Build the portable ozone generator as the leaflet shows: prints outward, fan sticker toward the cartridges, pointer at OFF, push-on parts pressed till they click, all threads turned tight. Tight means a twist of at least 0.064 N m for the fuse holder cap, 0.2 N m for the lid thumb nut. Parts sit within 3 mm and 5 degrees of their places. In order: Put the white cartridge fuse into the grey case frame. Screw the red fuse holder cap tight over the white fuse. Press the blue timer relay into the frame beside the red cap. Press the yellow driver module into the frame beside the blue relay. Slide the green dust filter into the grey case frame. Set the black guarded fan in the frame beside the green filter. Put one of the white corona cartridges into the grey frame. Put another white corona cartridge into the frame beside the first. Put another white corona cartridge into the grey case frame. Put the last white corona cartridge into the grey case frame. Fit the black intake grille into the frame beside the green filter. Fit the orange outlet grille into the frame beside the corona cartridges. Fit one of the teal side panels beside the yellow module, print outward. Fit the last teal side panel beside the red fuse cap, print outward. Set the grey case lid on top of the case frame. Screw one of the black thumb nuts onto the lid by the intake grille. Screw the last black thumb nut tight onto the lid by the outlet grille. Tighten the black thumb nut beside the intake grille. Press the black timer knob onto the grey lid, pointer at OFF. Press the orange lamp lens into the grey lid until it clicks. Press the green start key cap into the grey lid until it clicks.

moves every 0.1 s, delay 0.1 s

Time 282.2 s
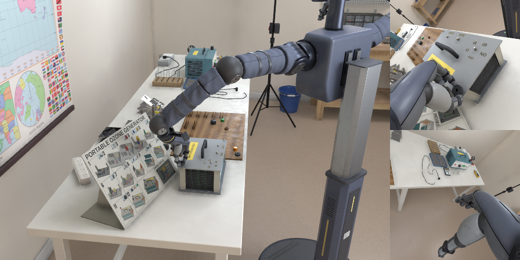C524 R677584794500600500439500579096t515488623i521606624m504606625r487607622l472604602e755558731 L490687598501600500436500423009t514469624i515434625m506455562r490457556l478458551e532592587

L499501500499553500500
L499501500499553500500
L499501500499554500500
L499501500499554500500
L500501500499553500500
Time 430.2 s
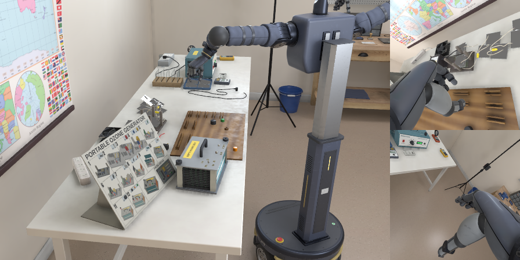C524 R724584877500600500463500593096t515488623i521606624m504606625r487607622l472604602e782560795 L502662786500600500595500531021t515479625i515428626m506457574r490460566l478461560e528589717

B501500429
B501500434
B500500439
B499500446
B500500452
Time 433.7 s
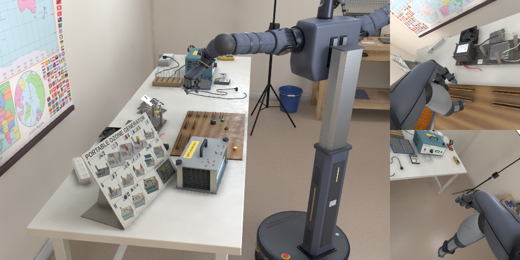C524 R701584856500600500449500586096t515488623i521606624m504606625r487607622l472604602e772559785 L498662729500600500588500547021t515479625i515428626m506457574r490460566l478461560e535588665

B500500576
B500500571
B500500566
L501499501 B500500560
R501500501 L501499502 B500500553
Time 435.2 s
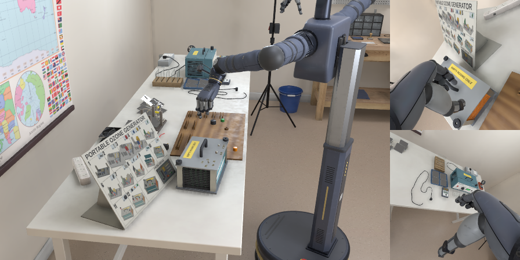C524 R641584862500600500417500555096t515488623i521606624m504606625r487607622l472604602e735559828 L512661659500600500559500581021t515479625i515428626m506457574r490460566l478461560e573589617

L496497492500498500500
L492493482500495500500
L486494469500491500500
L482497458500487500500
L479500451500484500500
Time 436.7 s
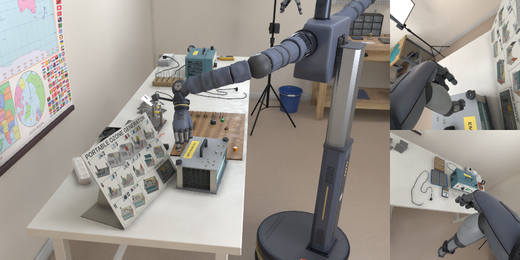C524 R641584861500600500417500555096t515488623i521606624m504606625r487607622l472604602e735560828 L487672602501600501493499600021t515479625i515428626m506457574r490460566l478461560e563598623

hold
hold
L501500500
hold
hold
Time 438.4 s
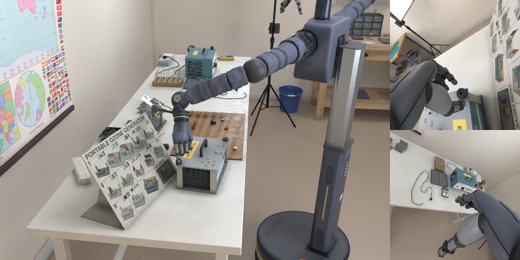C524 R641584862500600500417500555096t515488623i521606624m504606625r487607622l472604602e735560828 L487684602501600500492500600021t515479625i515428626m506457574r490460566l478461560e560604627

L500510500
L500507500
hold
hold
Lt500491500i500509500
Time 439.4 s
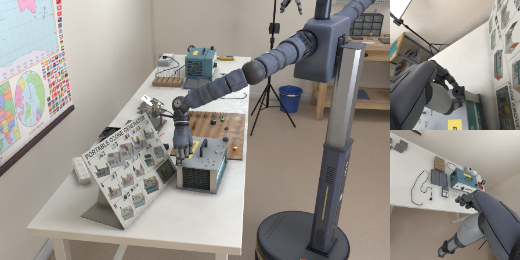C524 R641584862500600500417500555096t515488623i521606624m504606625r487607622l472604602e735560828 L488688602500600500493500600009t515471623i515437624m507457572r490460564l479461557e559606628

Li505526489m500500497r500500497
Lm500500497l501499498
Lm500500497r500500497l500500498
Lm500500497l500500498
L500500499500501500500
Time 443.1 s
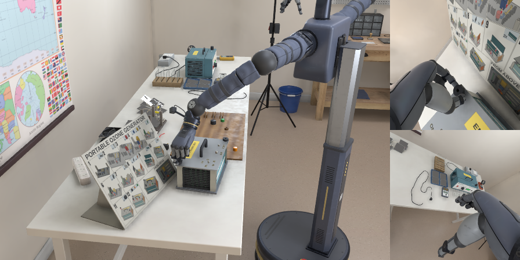C524 R641584862500600500417500555096t515488623i521606624m504606625r487607622l472604602e735560828 L488688602500600500551500586009t521470624i516437625m507455563r490457556l478458551e568594620

L500500499500507500500t487473488
L501500499500512500500
L501500498500509500500
L500500498500504500500
Lt510479492i503524489
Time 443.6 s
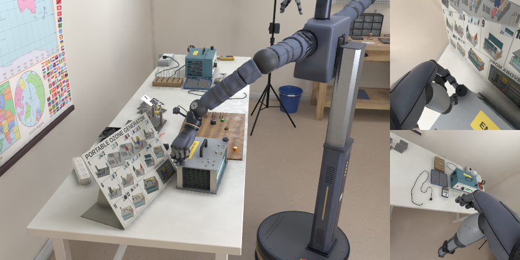C524 R641584861500600500417500555096t515488623i521606624m504606625r487607622l472604602e735560828 L489688599500600499560501580000t506453617i518444623m507455563r490457556l478458551e569592620

L500500508t510495500i502519491
Li502517492
L502498506t508495500i502518492
L501498500
Lt503517508i498493503m500501502r500501502l500501502
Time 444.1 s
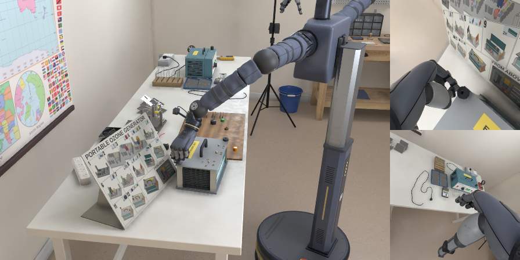C524 R641584861500600500417500555096t515488623i521606624m504606625r487607622l472604602e735560828 L488688599500600499560500580000t509446616i518448623m507454563r490457556l478458551e569592620

L501499502t503519508m499502508r500503507l501502507
hold
Lt506511504m500501507l500501504
L500501502t506510503i499499500m500499504r500500502l500500502
Lt507511503m500500502r500500502l500500502
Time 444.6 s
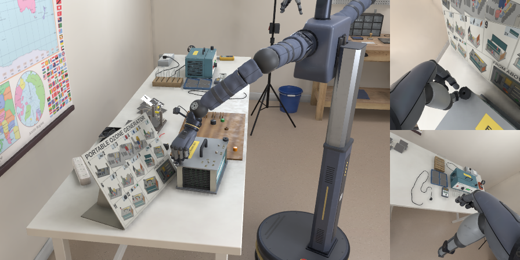C524 R641584861500600500417500555096t515488623i521606624m504606625r487607622l472604602e735559828 L488687598500600499561500579000t511458622i516441625m506457571r490460563l478461557e569592620

R499500501 Lt507512503m500500502r500500502
L499502505t506512503r500500502
R500501502 L499502506t506513503r500500502
Lt506513503
Lt506514503
L500499501500500500500t506515503
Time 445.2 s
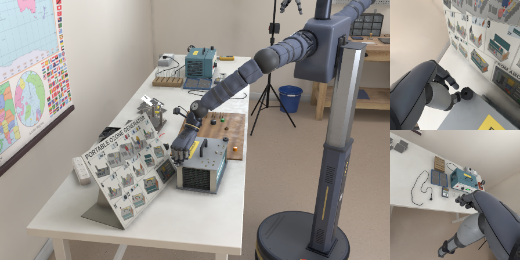C524 R641584861500600500417500555096t515488623i521606624m504606625r487607622l472604602e735560828 L489687597500600499561500579000t514461623i516441625m506457574r490460566l478461559e569592619

Lt506516504
Lt505515503
Lt504513503
Lt503512502
Lt503512502
hold
Lt502512502
hold
Lt501512502
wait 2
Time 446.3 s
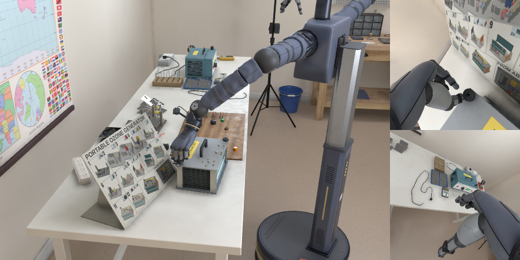C524 R641584861500600500417500555096t515488623i521606624m504606625r487607622l472604602e735560828 L489687596500600499561501580003t516466625i516441625m506457574r490460566l479461559e569591619

hold
L499494503t502502500
L499487501t501497499
L500481498t500494499
L501479499501500500500t499492498
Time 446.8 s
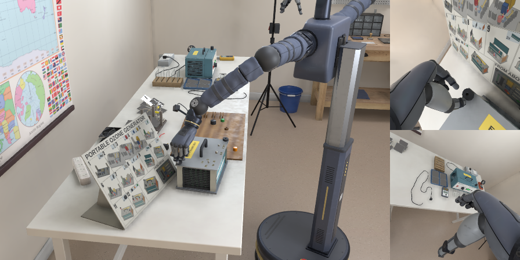C524 R641584862500600500417500555096t515488623i521606624m504606625r487607622l472604602e735560828 L488683598500600499561501579012t517476626i516441625m506457574r490460566l479461559e570590619

R500500500 L501481500t498492499
L501485500
L500492500t499496499
L499497500
L499500501
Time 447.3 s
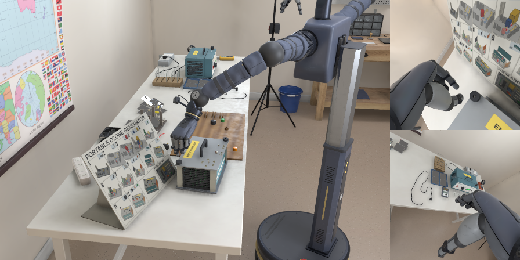C524 R641584862500600500417500555096t515488623i521606624m504606625r487607622l472604602e735559828 L489676597500600500561500579003t515466624i516441625m506457574r490460566l479461559e573585618

hold
R501500500
Lt500505502i500493502m500500505
Lt499519503i501478503m499496521
Lt500532502i504466502m498475543
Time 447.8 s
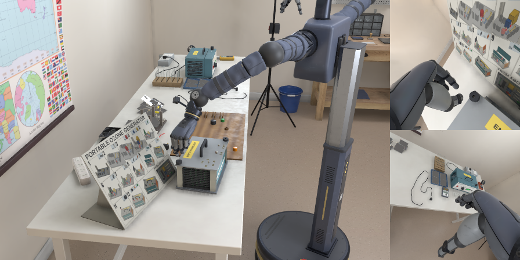C524 R641584862500600500417500555096t515488623i521606624m504606625r487607622l472604602e735560828 L489676597500600500561500579006t515468625i516437626m506457577r490460566l479461559e573585618

Lt500538498i507464498m499446545
Lt501530496i506474496m500447530
Li505486496m502464510
L500500500m502482500
Li501498499m501491499
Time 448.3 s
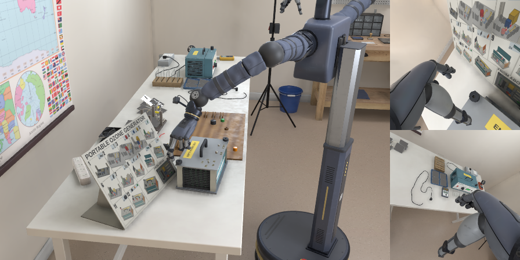C524 R641584862500600500417500555096t515488623i521606624m504606625r487607622l472604602e735560828 L489676597500600500561500579096t515511623i523396625m506401626r490460566l479461559e573585618

L500499500t500493501i500502500m500502499
L500494500t500484501i500510500m500511499
L500486500t500484501
L500475500t500488500m500512500
L500466500t500488500i501507499m500513500
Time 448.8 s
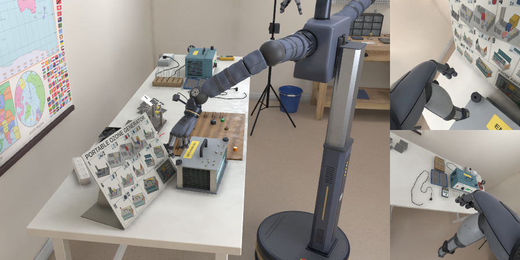C524 R641584862500600500417500555096t515488623i521606624m504606625r487607622l472604602e735560828 L489672597500600500561500579075t516496624i523408626m506406625r490460566l479461559e574584617

L501463500t499486500i500510500m500512501
L500463501i500511500m500512500
L500471501t500496500i500511500m500505500
L500481500t500498500i500505500m500505500
L500492500t500499500i500505500m500504500
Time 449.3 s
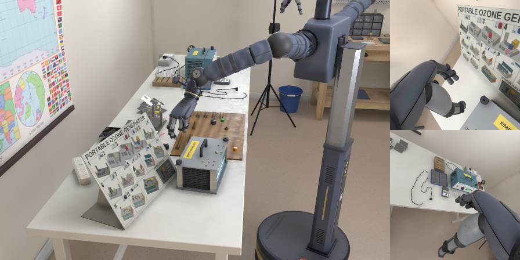C524 R641585862500600500417500555096t515488623i521606624m504606625r487607622l472604602e735560828 L489654598500600500561500579046t515483624i524422626m506422625r490460566l479461559e579577616

L499497499t500495499m500504499r500500499
Lt500499500m500502500r500501500
L500500500t501492499i500505499m500504499r500500499
Lt500501501i500501500m500500501r500500501
Lt500502500m500499500
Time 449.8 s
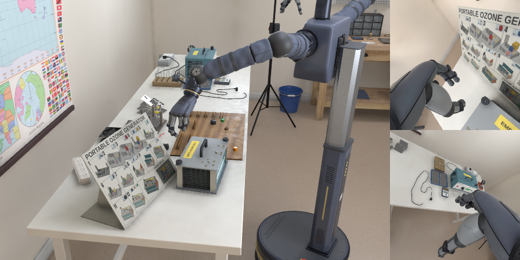C524 R641584862500600500417500555096t515488623i521606624m504606625r487607622l472604602e735560828 L488653597500600500561500579036t515478624i524427625m506427625r490460566l479461559e580576616

hold
L501500500t500502500i500499500m500499500
hold
hold
hold
Le503504498
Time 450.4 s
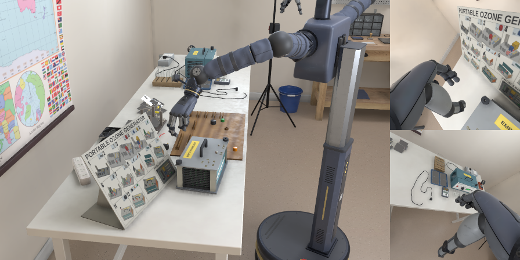C524 R641584862500600500417500555096t515488623i521606624m504606625r487607622l472604602e735560828 L489653597500600500561500579041t515481624i524425625m506425625r490460566l479461559e580576616

L500500501501503500500
L500500501501509499500
L501500500501514498500e508502496
L501499500501518499500
L500499500501520500500e511505494
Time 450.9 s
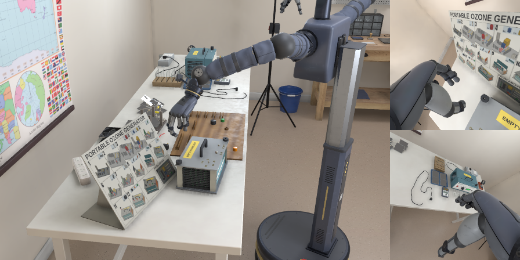C524 R641584862500600500417500555096t515488623i521606624m504606625r487607622l472604602e735560828 L489653598502600501572498569041t515481624i524425625m506425625r490460566l479461559e582577615

L500499499500520501500
L499500499499517502500e510507495
L500500499499511502500
L500500500500506501500
hold
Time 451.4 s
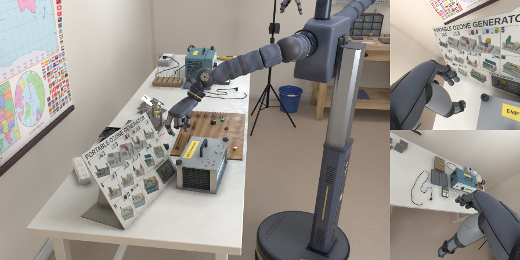C524 R641584862500600500417500555096t515488623i521606624m504606625r487607622l472604602e735560828 L489653597500600500589500546041t515481624i524425625m506425625r490460566l479461559e587580612

hold
hold
L502498508500501500500
L504496519500503500500
L508497532500505500500
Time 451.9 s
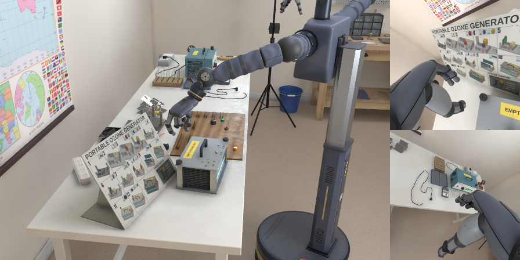C524 R641584862500600500417500555096t515488623i521606624m504606625r487607622l472604602e735560828 L489653600500600500590500544041t515481624i524425625m506425625r490460566l479461559e588579612

L511499543500507500500e509495498
L512501549500509500500
L512503552500510500500
L513504552500510500500
L512505553501511500500
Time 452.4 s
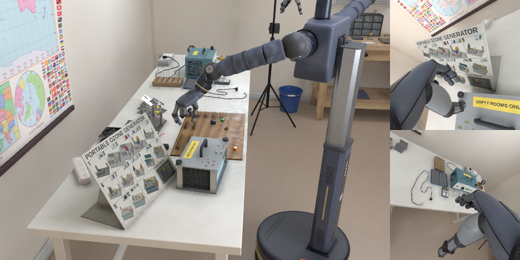C524 R641585862500600500417500555096t515488623i521606624m504606625r487607622l472604602e735559828 L495653624500600499596500530041t515481624i524425625m506425625r490460566l479461559e591576612

L512506552501512500500e497504500
L513507552500512499500e495507500
L513506552500512499500e490508502
L512507553500512500500e488508502
L512507553501512500500e485511503
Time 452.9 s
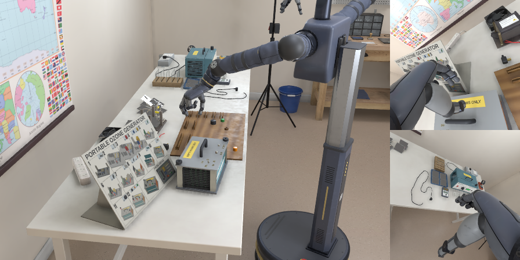C524 R641584862500600500417500555096t515488623i521606624m504606625r487607622l472604602e735560828 L502656652500600499600500508041t515481624i524425625m506425625r490460566l479461559e589578612

L512508552501513500500
L512509551500513500500
L513509552500513500500
L513510552500513500500
L512510551500513500500
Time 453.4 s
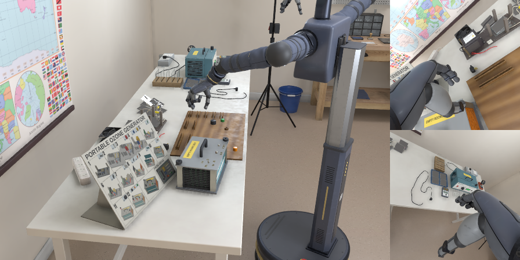C524 R641584862500600500417500555096t515488623i521606624m504606625r487607622l472604602e735559828 L508660680500600500599500484041t515481624i524425625m506425625r490460566l479461559e579584615

L512511552501513500500
L512512551501513499500
L513512551500513499500
L512513551500513500500
L512514551500512500500
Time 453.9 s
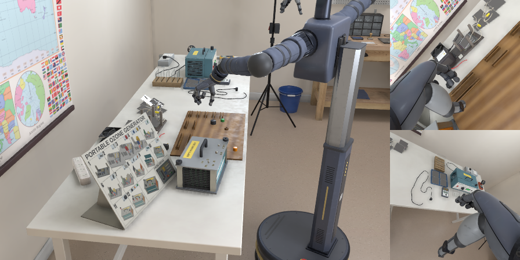C524 R641584862500600500417500555096t515488623i521606624m504606625r487607622l472604602e735559828 L515667708500600500592500461041t515481624i524425625m506425625r490460566l479461559e564597623

L512515550500512500500
L512517550500512500500
L512519549500512500500e477526534
L512521548501511500500e479523536
L511522547501511501500e483525536
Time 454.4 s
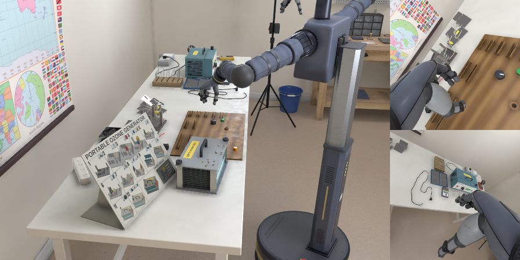C524 R641584862500600500417500555096t515488623i521606624m504606625r487607622l472604602e735559828 L521676735501600499581499442041t515481624i524425625m506425625r490460566l479461559e550613639

L511526545500510501500
L511530542500510500500
L509534535501509500500
L506536526501507500500
L504531514500505500500
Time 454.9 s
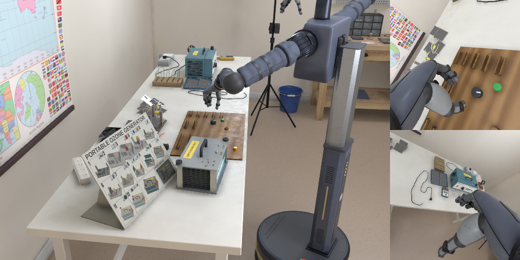C524 R641585862500600500417500555096t515488623i521606624m504606625r487607622l472604602e735560828 L526692757500600500569499428041t515481624i524425625m506425625r490460566l479461559e543626658

L502521505500503501500
L501511501501502501500
hold
hold
hold
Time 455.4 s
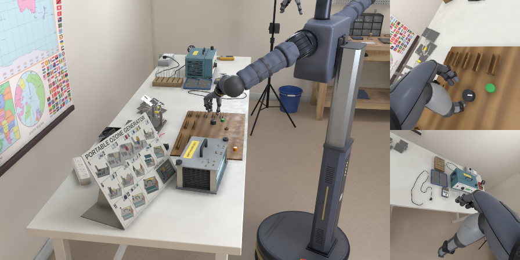C524 R641584862500600500417500555096t515488623i521606624m504606625r487607622l472604602e735560828 L527700760500600500566500425041t515481624i524425625m506425625r490460566l479461559e544631663

hold
hold
L499500499
hold
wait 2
L500509500
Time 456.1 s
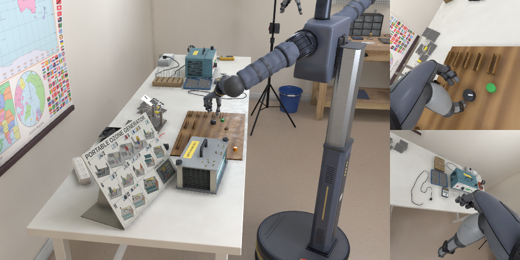C524 R641584862500600500417500555096t515488623i521606624m504606625r487607622l472604602e735560828 L526700760500600500566500425041t515481624i524425625m506425625r490460566l479461559e544631662

L500518500
L500525499
L500526499500499500500
L500522500
L500516500500500500500
